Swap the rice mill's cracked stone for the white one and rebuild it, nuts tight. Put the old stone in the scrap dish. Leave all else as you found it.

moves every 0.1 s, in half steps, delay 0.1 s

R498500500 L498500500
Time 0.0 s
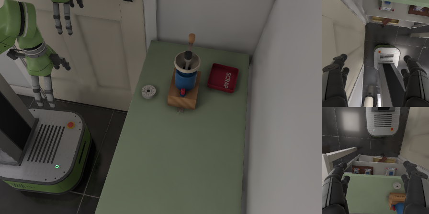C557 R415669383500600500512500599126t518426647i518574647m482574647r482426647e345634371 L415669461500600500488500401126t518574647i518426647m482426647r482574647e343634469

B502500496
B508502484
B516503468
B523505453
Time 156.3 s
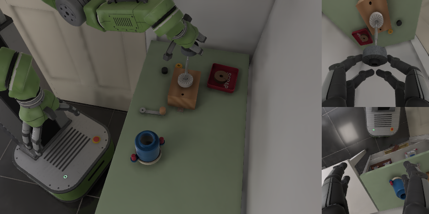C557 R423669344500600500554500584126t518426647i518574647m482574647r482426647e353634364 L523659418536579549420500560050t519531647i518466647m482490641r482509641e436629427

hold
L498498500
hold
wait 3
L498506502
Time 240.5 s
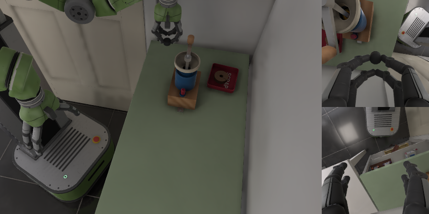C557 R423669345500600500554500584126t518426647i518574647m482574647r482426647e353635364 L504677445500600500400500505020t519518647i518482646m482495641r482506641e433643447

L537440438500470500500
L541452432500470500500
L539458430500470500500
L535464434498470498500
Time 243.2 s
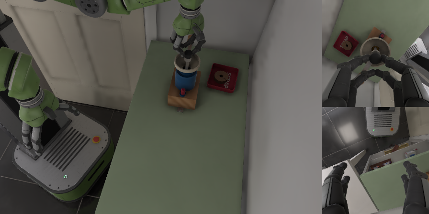C557 R422669345500600500554500584126t518426647i518574647m482574647r482426647e353635364 L519669420500600500406500466020t519517646i518481646m482495641r482506641e448630437

L506500502498552502500t500482492i500524490m500508496r500492496
L510500500498580500500t499484494i501522492m500506498r500494498
L514500499500602498500t499485494i501520492m500505498r500495498
L514500497502612500500t500486495i501519493m500504499r500496499
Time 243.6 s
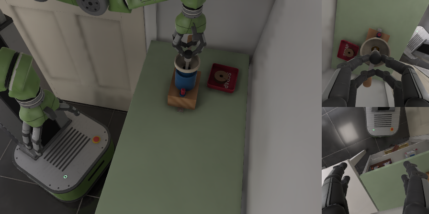C557 R423669345500600500554500584126t518426647i518574647m482574647r482426647e353635364 L521669421500600499400500501021t519518646i518481647m482494642r482506642e449628438

L514500493502614500500m500503499r500497499
L511502488500614500500t500487495i500518494
L509500486500614500500m500503499
L505502484500614500500t500487495i500517494r500497499
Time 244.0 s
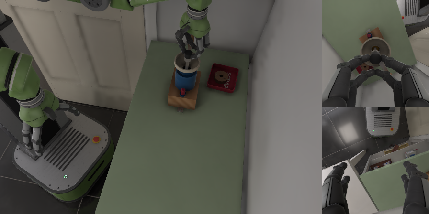C557 R423669345500600500554500584126t518426647i518574647m482574647r482426647e353635364 L524669419499600500434499575021t519518647i518481647m482494642r482507642e451623437

L501502482500614498500m500502499r500498499e500478492
L497500482500614498500
L493500484500614500500
L489502483500612500500
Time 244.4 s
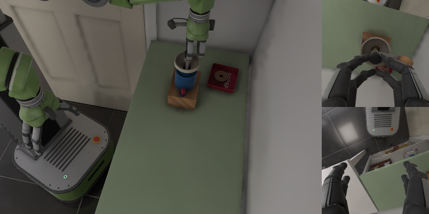C557 R423669345500600500554500584126t518426647i518574647m482574647r482426647e353634364 L525669416500600500513500599021t518518647i518481647m482494642r482507643e451618435

L487502485500614500500
L482500489500614500500
L480500491500614500500
L480502495500614500500e484502501
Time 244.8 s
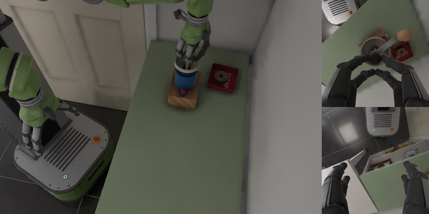C557 R423669345500600500554500584126t518426647i518574647m482574647r482426647e353634364 L523669412500600501583500556021t518518647i518481647m482494642r482507642e450615434

L478502499500614500500e484508503
L478500503500612500500e484506503
L480500507500614500500e484504505
L481502511500614500500e486506507
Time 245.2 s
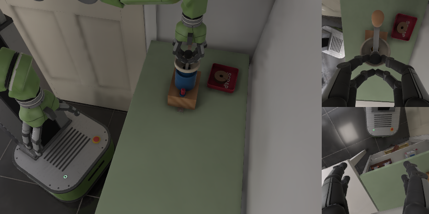C557 R422669344500600500554500584126t518426647i518574647m482574647r482426647e353634364 L520669412501600500597500475021t519518647i518481647m482494642r482507642e446615435

L483502513500614500500e488506507
L487500515500612502500e492506508
L489500518500612502500e494508508
L495502520500614500500e496508508
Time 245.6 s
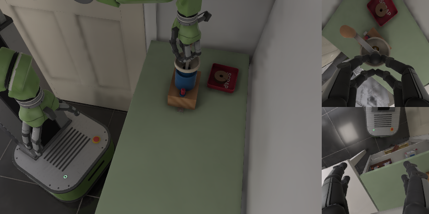C557 R422669345500600500554500584126t518426647i518574647m482574647r482426647e353634364 L517669414501600500545500411021t519518647i518481647m482494642r482507642e443616436

L497502520500610500500e498504508
L499500516500590500500
L501500512500564500500t500491497i500512496m500502499r500498499
L500500506500534500500t500497499i500504499m500501500r500499500
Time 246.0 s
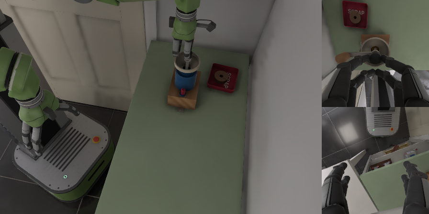C557 R422669345500600500554500584126t518426647i518574647m482574647r482426647e353634364 L516670417500600500470500405021t519518647i518481647m482494642r482507642e442616438

L498500502500506500500t500501500i500499500m500499500r500501500
L496500498500474500500t500501500i500499500
L496500494500446500500t500502500i500498500m500498500r500502500
L497498488500416500500t500502500i500498500m500497500r500503500
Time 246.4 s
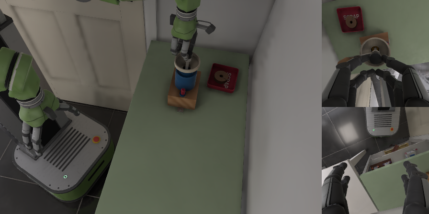C557 R422669345500600500554500584126t518426647i518574647m482574647r482426647e353634364 L516670418500600499463500407025t519520647i518479647m482493643r482508643e442616438

L497498484500394500500t500504500i500495500m500492501r500508501
L501498482500384500500t500504500i500497500m500489503r500511503
L505498482500382500500t500502500i500499500m500489503r500511503
L509498484500380500500m500492503
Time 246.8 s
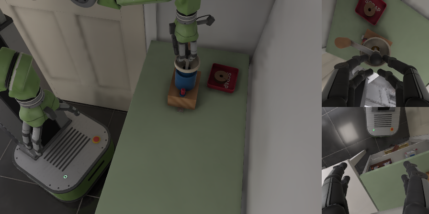C557 R423669345500600500554500584126t518426647i518574647m482574647r482426647e353634364 L517670415501600500534500406033t519524647i518476647m482486644r482515644e443620436

L513498489500380500500m500495501r500505501
L514498493500380500500t500499500m500497501r500503501
L514498495500380500500
L514498499500380500500
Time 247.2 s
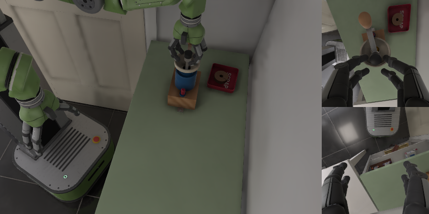C557 R423669345500600500554500584126t518426647i518574647m482574647r482426647e353634364 L519670412500600500595500467033t519525647i518476647m482478646r482523646e447624434

L516498503500380500500m500499500
L514498507500382498500
L514496511500380498500
L509498514500380500500
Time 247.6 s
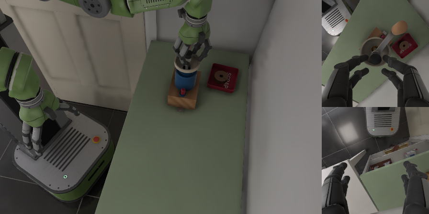C557 R423669345500600500554500584126t518426647i518574647m482574647r482426647e353634364 L523670412500600501585500553032t519524647i518476647m482477647r482523647e452627433

L507498516500380500500
L503498518500382500500e510510506
L499496520500382500500e504502508
L493498518500380500500
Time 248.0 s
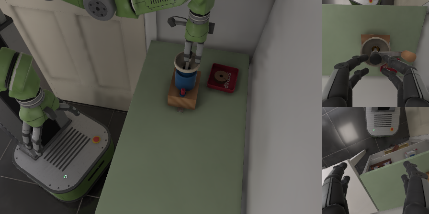C557 R423669345500600500554500584126t518426647i518574647m482574647r482426647e353634364 L525670416500600500512500599032t519524647i518476647m482476647r482523647e454630434

L489498518500380500500
L487498515500380500500
L485498511500382500500
L482498509500382500500
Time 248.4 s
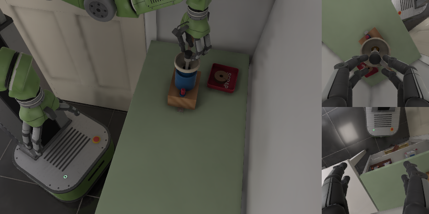C557 R422669345500600500554500584126t518426647i518574647m482574647r482426647e353634364 L524669419500600500430500571032t519524647i518476647m482476647r482523647e454633436

L480498507500380500500
L480498501500380500500
L480498497500386500500
L484498495500406500500
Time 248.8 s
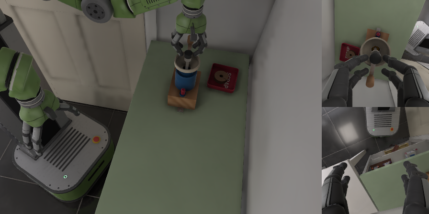C557 R423669345500600500554500584126t518426647i518574647m482574647r482426647e353634364 L520669421500600500400500490032t519524647i518476647m482476647r482523647e450635437

L488498495500432500500t500496500i500504500m500503500r500497500
L492498498500462500500t500491500i500509500m500508500r500492500
L494500500500484500500t500488500i500512500m500512500r500488500
Lt500497499i500504499m500504499r500496499e496478502
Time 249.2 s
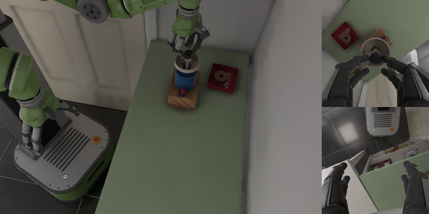C557 R423669345500600500554500584126t518426647i518574647m482574647r482426647e353634364 L518669420500600500419500441025t519520647i518479647m482479647r482521647e448635437

Lt500494497i500510496m500506497r500494497e496476500
Lt500491495i500516493m500509495r500491495e496476500
Li500516493
L498496500500504500500t500487495i500518493m500508497r500492497
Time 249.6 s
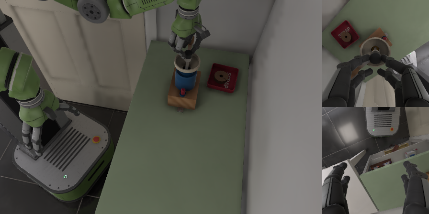C557 R423669345500600500554500584126t518426647i518574647m482574647r482426647e353634364 L518669420500600500420500440022t519519647i518481647m482489644r482511644e448635437

L502496502500526500500i500517494
L504496504500552500500
L510496504500582500500
L514498503500606500500
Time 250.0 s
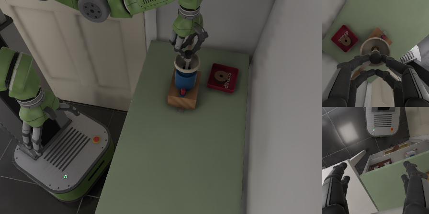C557 R423669345500600500554500584126t518426647i518574647m482574647r482426647e353634364 L519669420500600500410500456021t519518647i518481647m482493642r482506642e449634437

L516496501500618500500
L516498497500620500500
L514498491498620498500
L511496488498620498500
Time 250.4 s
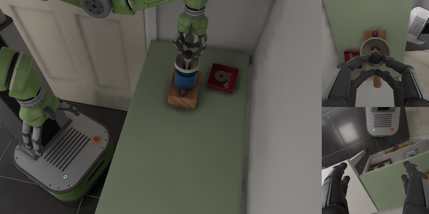C557 R423669345500600500554500584126t518426647i518574647m482574647r482426647e353634364 L523670420499600500407499538021t519518647i518481647m482493642r482506642e451629437

L509496486500620500500
L505498482500620500500
L501498482500620500500
L495496482500618498500
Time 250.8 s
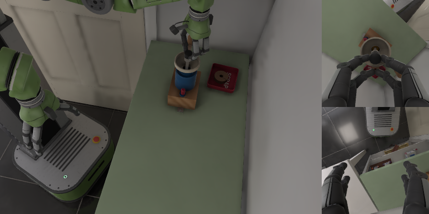C557 R423669345500600500554500584126t518426647i518574647m482574647r482426647e353634364 L525670417499600500472500596021t519518647i518481647m482493642r482506642e453625436

L491496482500618498500
L489498483500620500500
L485498485500620500500
L480496489500620500500
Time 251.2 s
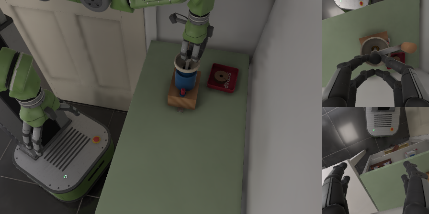C557 R423669345500600500554500584126t518426647i518574647m482574647r482426647e353634364 L525670414500600500557500582021t519518647i518481647m482493642r482506642e451621434

L478498493500620500500
L478498497500620500500
L478498501500620500500
L478498505500620500500
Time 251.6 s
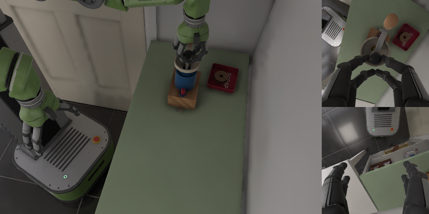C557 R423669344500600500554500584126t518426647i518574647m482574647r482426647e353634364 L521670411500600500600500507021t519518647i518481647m482493642r482506642e448618434

L480498509500620500500
L483498513500620500500
L485498517500620500500e488494507
L489498518500618498500e490504508
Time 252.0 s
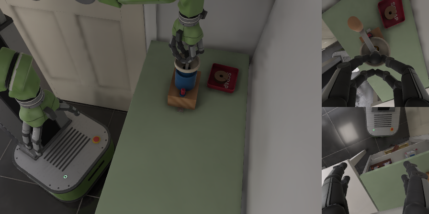C557 R423669345500600500554500584126t518426647i518574647m482574647r482426647e353634364 L518670413500600500567500426021t519518647i518481647m482493642r482506642e444615436

L493498520500618498500e496506508
L497498520500616500500e500502506
L499498516500596500500e504502504
L501496512500570500500t500491497i500513495m500502499r500498499e504500502
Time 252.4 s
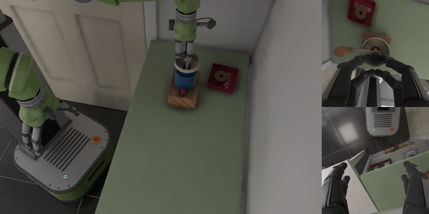C557 R422669345500600500554500584126t518426647i518574647m482574647r482426647e353634364 L516670417500600499487499401021t519518647i518481647m482493642r482506642e442616437

L500496506500536500500t500497499i500505499m500501500r500499500e504498500
L498498502500506500500t500501500i500499500m500499500r500501500
L496498496500474500500t500501500i500499500m500499500r500501500
L494498492500448500500t500501500i500498500m500498500r500502500
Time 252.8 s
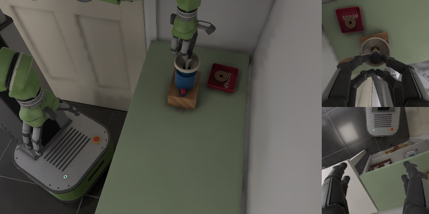C557 R423669345500600500554500584126t518426647i518574647m482574647r482426647e353634364 L517670418500600499457499410023t519520647i518481647m482493643r482507643e442616438

L497498488500418500500t500502500i500498500m500497500r500503500
L499498484500394500500t500505499i500495499m500492501r500508501
L501498482500382500500i500497499m500489502r500511502
L503500482502380500500t500501500m500489503r500511503
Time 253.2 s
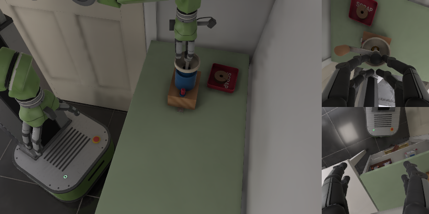C557 R422669345500600500554500584126t518426647i518574647m482574647r482426647e353634364 L516669416500600499512499401029t519523647i518478647m482489643r482511643e443619437

L507500484502380500500m500492503r500508503
L511498488500380500500m500495502r500505502
L514498493500380498500r500503501
L516498495500382498500
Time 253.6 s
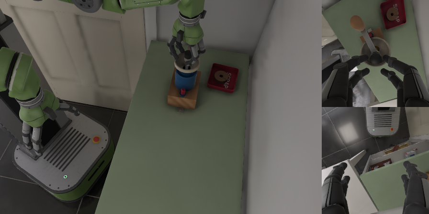C557 R423669345500600500554500584126t518426647i518574647m482574647r482426647e353634364 L518670412500600500585500448032t519524647i518476646m482478646r482522646e446623435

L516498499500382500500m500499500
L516498505500380500500r500501500
L514498509500380500500
L512498511500380500500
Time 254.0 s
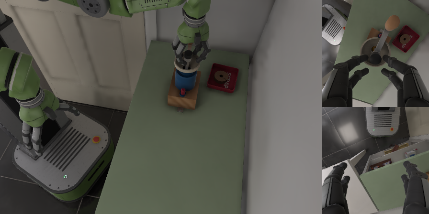C557 R423669345500600500554500584126t518426647i518574647m482574647r482426647e353634364 L522670412500600501594500533032t519524647i518476646m482477646r482523646e451627433

L509498512500380500500
L507498516500380498500
L503498518500382498500e506508506
L499498518500382500500e502498508
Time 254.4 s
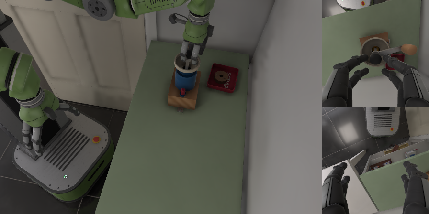C557 R423669345500600500554500584126t518426647i518574647m482574647r482426647e353634364 L525670415500600501533500594032t519524647i518476646m482477646r482524646e454630434

L493498518500380500500e498496508
L489498518500380500500
L487498515500380500500
L485500513500380500500
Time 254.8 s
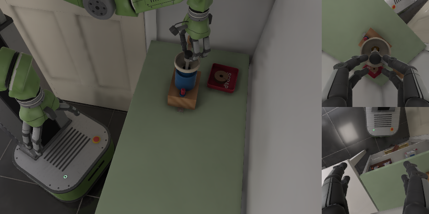C557 R423669345500600500554500584126t518426647i518574647m482574647r482426647e353634364 L524669419500600500448500585032t519524647i518476646m482477646r482524646e453631436

L484498509500380500500
L480498505500382500500
L478498501500382500500
L480498499500386500500
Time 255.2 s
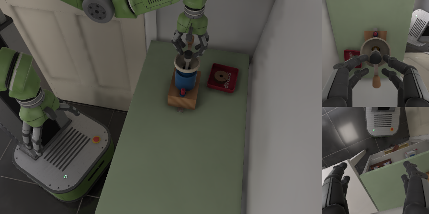C557 R423669345500600500554500584126t518426647i518574647m482574647r482426647e353634364 L521670421500600500401500512032t519524647i518476646m482477646r482524646e451635437

L484498497500406500500
L488498495500430500500t500496499i500502500m500502500r500498500
L492498496500462500500t500491499i500508500m500508500r500492500
L496500498500486500500t500488500i500511500m500511500r500488500
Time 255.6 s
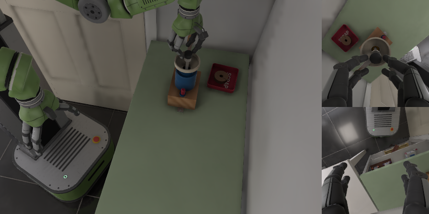C557 R422669345500600500554500584126t518426647i518574647m482574647r482426647e353634364 L518669420500600500416500445031t519523647i518476646m482477646r482523646e448635437

Lt500498500i500511500m500510500
Lt500497498i500504498m500502498r500498498
L498500502t500493496i500509495m500504496r500496496
Lt500489495i500513493m500508495r500493495e498484500
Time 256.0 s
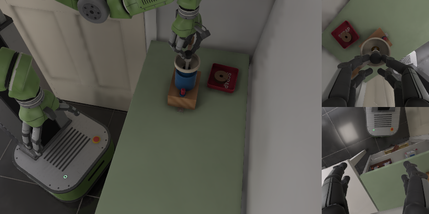C557 R422669345500600500554500584126t518426647i518574647m482574647r482426647e353634364 L518669420500600500420500440023t519520647i518481648m482487646r482513646e448635437

Li500513495m500507497
Lt500488496i500514495m500506498r500494498
L498496500500504500500r500497500
L502496502500524500500
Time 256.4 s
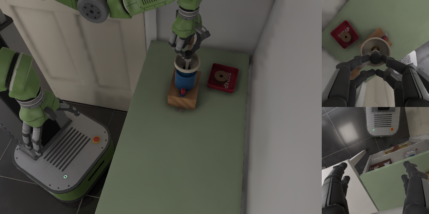C557 R423669344500600500554500584126t518426647i518574647m482574647r482426647e353634364 L518670420500600500420500440022t519518646i518481646m482493642r482507642e448635437

L506496504500550500500
L510498504500582500500
L514498505500606500500
L516498501498618500500
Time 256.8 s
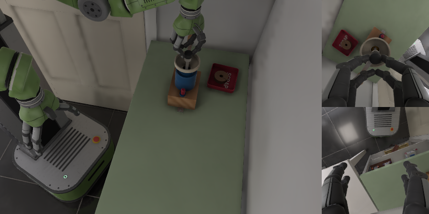C557 R423669345500600500554500584126t518426647i518574647m482574647r482426647e353634364 L519670420499600500404499473021t519518646i518481646m482493642r482507642e449633437

L516498497498620498500
L514496493500620498500
L513496489500620498500
L509498484500620500500
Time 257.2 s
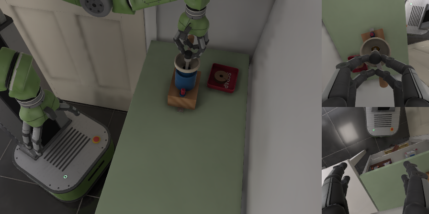C557 R423669345500600500554500584126t518426647i518574647m482574647r482426647e353634364 L523670420499600500418500557021t519518646i518481646m482493642r482507643e451628437

L505498482500620500500
L501496482500620500500
L497496482500620500500
L491498482500620500500
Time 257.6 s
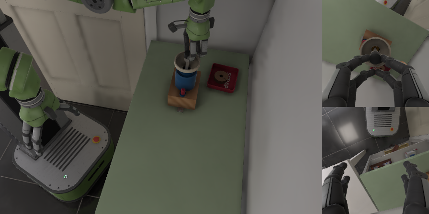C557 R423669345500600500554500584126t518426647i518574647m482574647r482426647e353634364 L525670417499600501493499600021t519518646i518480646m482493642r482507643e453624435

L487496483498620500500
L485496485498620500500
L482498489500620500500
L478498493500620500500
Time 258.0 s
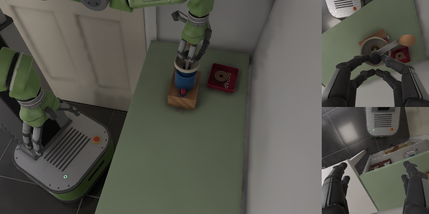C557 R423669345500600500554500584126t518426647i518574647m482574647r482426647e353634364 L524670413500600500574500568021t519518646i518481646m482493642r482507643e451620434

L478498497500620500500
L478498501500620500500
L478498505500620500500
L480498509500620500500
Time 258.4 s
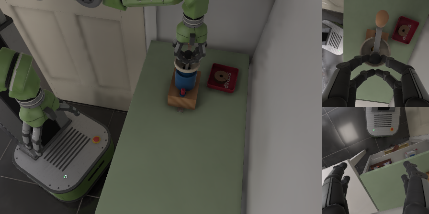C557 R423669344500600500554500584126t518426647i518574647m482574647r482426647e353634364 L520670412500600500599500484021t519518646i518481646m482493642r482507643e447618434

L481498513500618500500
L485498517500620500500e488500507
L489498520500620500500e492508508
L493498520500620500500e496506508
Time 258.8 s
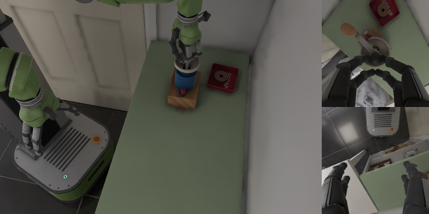C557 R423669344500600500554500584126t518426647i518574647m482574647r482426647e353634364 L517670414500600500550500413021t519518646i518481646m482493642r482507643e443616436

L497498520500616500500e500502506
L499498516500594500500e502500504
L501498512500568500500t500492497i500511497m500502500
L500496506500536500500t500497499i500504499m500501500r500499500
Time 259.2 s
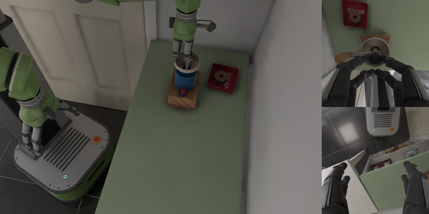C557 R422669345500600500554500584126t518426647i518574647m482574647r482426647e353634364 L516670417500600499470499404021t519518646i518481646m482493642r482507643e442617438

L498496502500506500500t500501500i500499500m500499500r500501500
L496498498500474500500t500501500i500499500
L496498494500448498500t500501500i500498500m500498500r500502500
L497498488500418498500t500502500i500498500m500497500r500503500
